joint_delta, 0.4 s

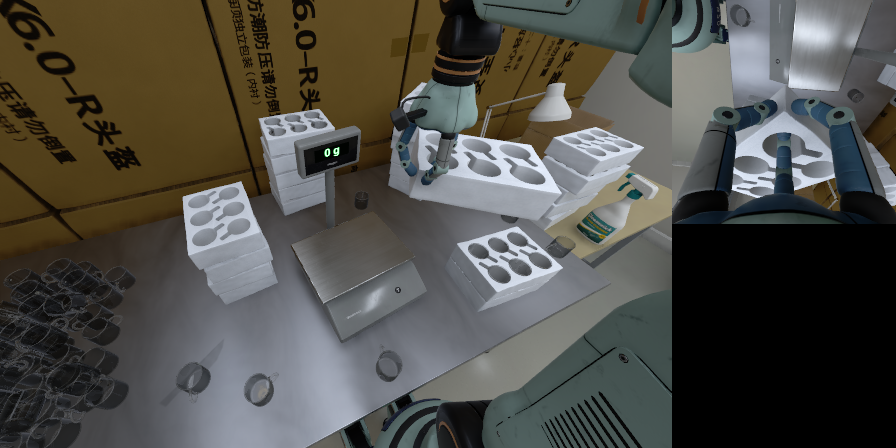R joints 20 -9 94 3 88 -1, 333 -107 1243, -1 1 -100, 94 -33 -1, 21, tips 0 -18 146, 16 9 146, -16 10 146. Torso joints 257. Base. Head -22 47. Camera 48 180 1505, 63 -26 -73, -38 -93 0

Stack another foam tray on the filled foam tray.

R627518562511428665485t500510496i490493495m512492494
